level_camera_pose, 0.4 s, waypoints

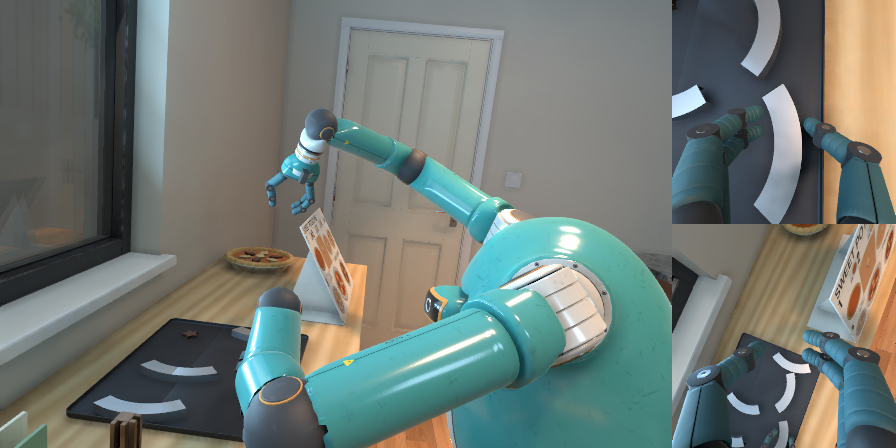R -110 160 1151, -32 84 45, 93 17 34, 41, tips 0 -30 145, 12 29 147, -12 28 146. L -86 464 845, -9 83 55, 99 14 -5, 44, tips 0 31 146, 12 -30 146, -12 -30 146. Base. Camera 496, 2 17 99, 99 -10 0
R472540538468584545593517534041t500500500i500500500m500500500 L479616461491583555599514495044t500500500i500500500m500500500 B500500500

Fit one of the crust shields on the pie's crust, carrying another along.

R472540538468584545593517534042t500501500i500501500 L479618461491582556599515495044
